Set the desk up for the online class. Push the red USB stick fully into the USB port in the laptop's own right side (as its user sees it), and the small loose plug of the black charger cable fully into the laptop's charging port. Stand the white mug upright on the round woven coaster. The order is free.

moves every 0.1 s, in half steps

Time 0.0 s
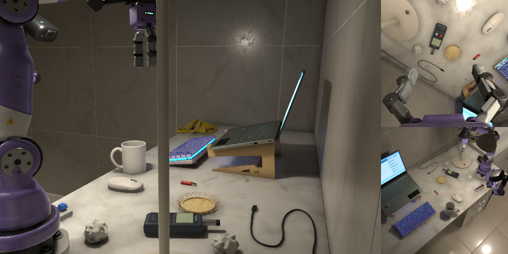C512 R480500399500600500459500591082

R500500500500500500460
R529518509501512496460
R573544523505530489460
R599562532508540487500
R603570534511544489460
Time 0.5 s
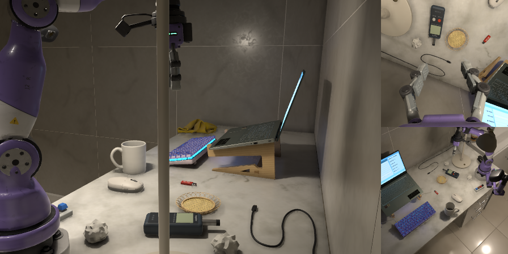C512 R496511405507600503481498598045

R580560526511536491471
R548538514509522493500
R531524508507514495500
R527520507508512497500
R525518507508512499500
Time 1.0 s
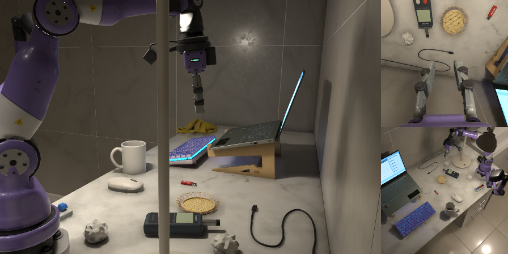C512 R508521408512599508500492600030

R523520507508512499500
R523520507508512499500
R525524509506512499500
R544546515514526500500
R567576522527542503500
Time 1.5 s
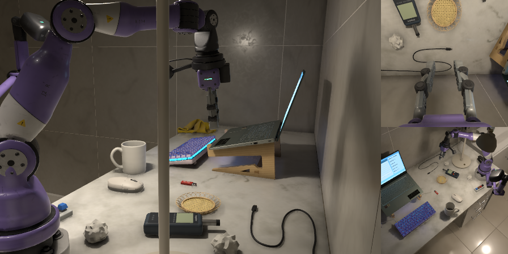C512 R518531412514598517519481596030

R574594525535552510500
R568598526542556515500
R557594523547558518500
R547586518547556522500
R538576513548554526500
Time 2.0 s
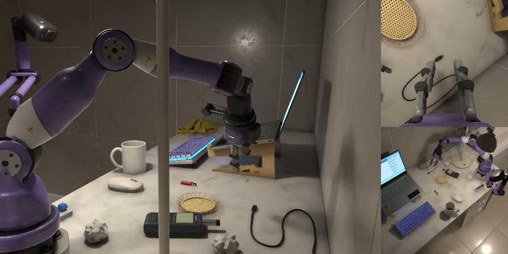C512 R534556418513587547568457559030

R531566510548554530500
R525556507546554533500
R521550504547552535500
R518542498547548537500
R517536494547548539500
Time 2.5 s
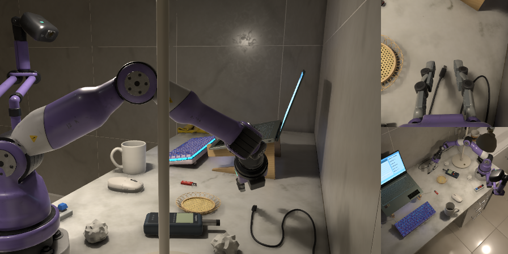C512 R540570419518564574596473501030

R515530490549546540500
R515526488547544539500
R511516491529530527500
R503506496511510509500
hold
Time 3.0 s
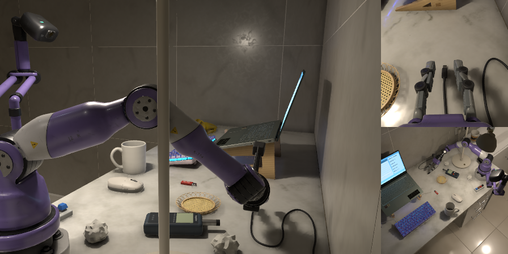C512 R543575417526547585596500471030

R500500500500500500500
hold
hold
R498516502500504500500
R496534502500508500500
R496538502498508500500
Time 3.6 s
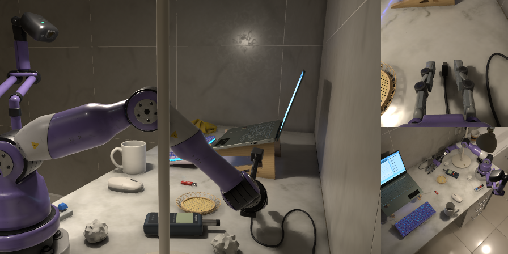C512 R542580417529547583594500467030

R498532502498506500500
R498520502500504500500
hold
hold
R500500500500500500470
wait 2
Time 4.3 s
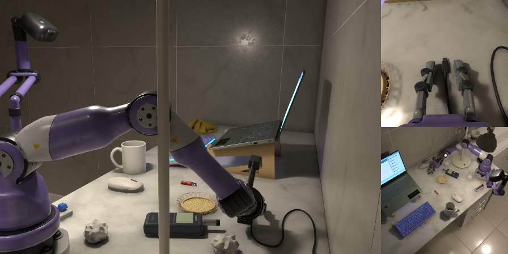C512 R542583418531547583594500465030

hold
hold
hold
R500498500
R500472504498500498500
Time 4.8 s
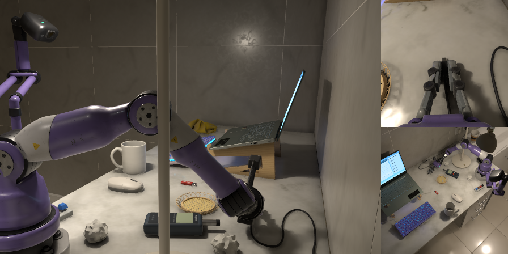C512 R542582418531547582593500464010

R505438511
R514422533497500492500
R523424556494500485500
R531428573496502480500
R536434580497502478500
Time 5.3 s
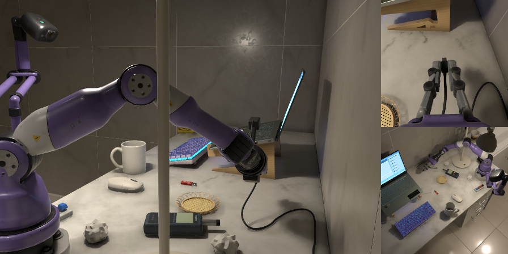C512 R548562432537547580593487464010

R537440584499502476500
R537446584503502477500
R532462579504502483500
R524480568503502492500
R515494542
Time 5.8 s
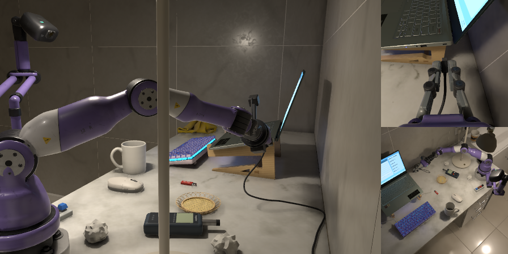C512 R556552451544540580590475463010

R506500515
hold
hold
hold
hold
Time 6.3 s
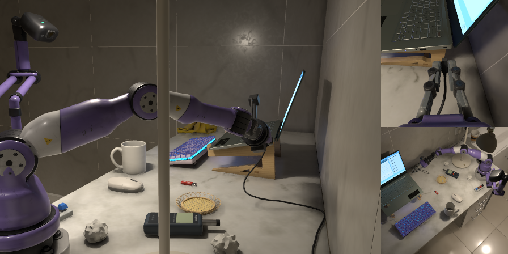C512 R556552453544540580589475463010

R508500513500502500500
R515502526500504500500
R513502525
R508500513
R503500510
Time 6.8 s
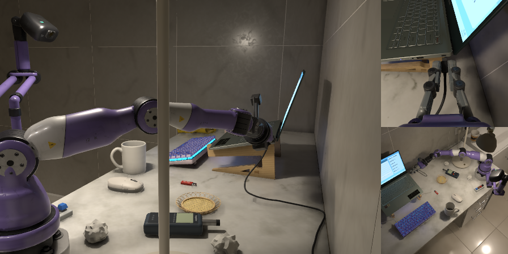C512 R559552458546540579589475461010

R503500508
R503500506
R501500506
R501500506
R503500506
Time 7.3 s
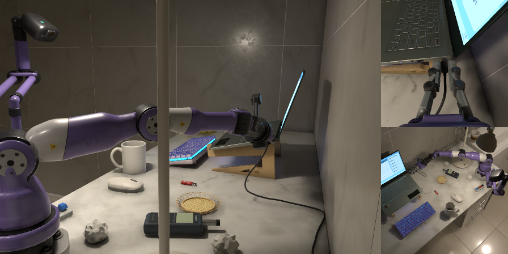C512 R559552459546540579589475461010

hold
hold
R499500504
hold
hold
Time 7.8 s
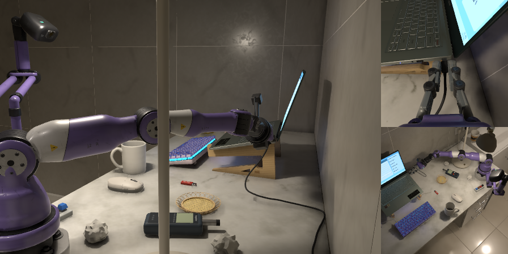C512 R560552459546540579589475461010

R499500504502500498519
hold
R499500504500498500500
hold
hold
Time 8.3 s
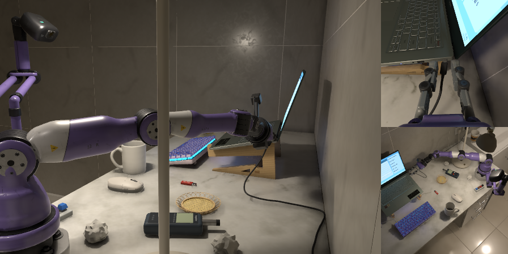C512 R559552460546540580589475462028

hold
R500502500500500498500
R500512500494500487500
R500520500489500473500
R498520500482500456500
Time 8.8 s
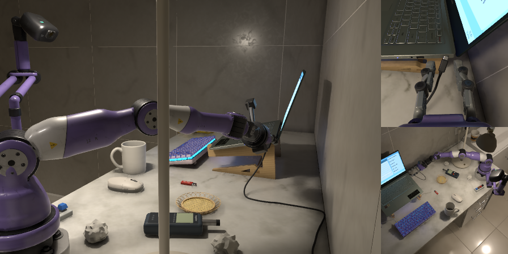C512 R559555460551537577584459464030

R498516500477498442500
R500510500472498433500
R500506500471498427500
R500502500469498425500
R502498500469500425500
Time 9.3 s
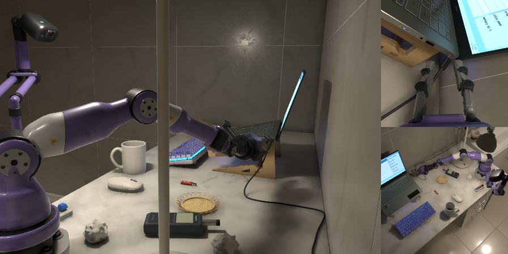C512 R559557460569516571538409484030

R502494500471498425500
R502492500471498425500
R502490500472500433500
R502490500477500444500
R502494498488498467500
